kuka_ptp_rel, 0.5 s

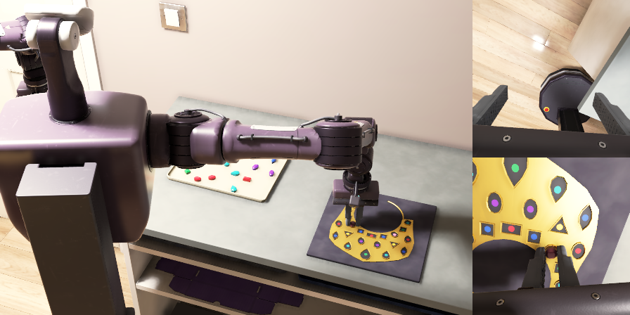R joints 66 105 -98 92 -58 5 84, 246 -608 27, 0 -1 -100, 10 99 -1, 14. L joints 123 39 -124 105 -71 21 153, 477 195 199, 0 0 -100, 0 -100 0, 110. Torso joints 784. Base. Camera -1090 -348 1320, 78 2 -63, 0 -100 -3

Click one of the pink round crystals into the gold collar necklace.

R: PTP_REL {A1 0.24, A2 1.31, A3 1.40, A4 1.31, A5 -1.55, A6 -0.21, A7 -0.06}
R: GRIP(0.0)
L: PTP_REL {A1 0.14, A2 0.48, A3 -0.06, A4 0.44, A5 0.02, A6 -0.18, A7 -0.03}
